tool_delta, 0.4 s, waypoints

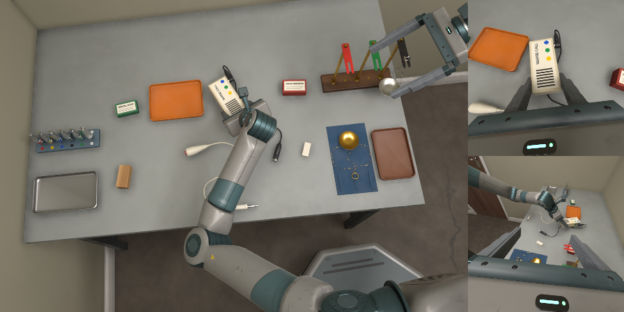R 306 899 492, -81 53 -25, -23 11 97, 123. L -70 1191 530, -29 79 54, 86 -2 50, 64. Camera 1227, -6 95 30, 100 6 0

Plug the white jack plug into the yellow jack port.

R505477569496494500489 L520493459495496520490
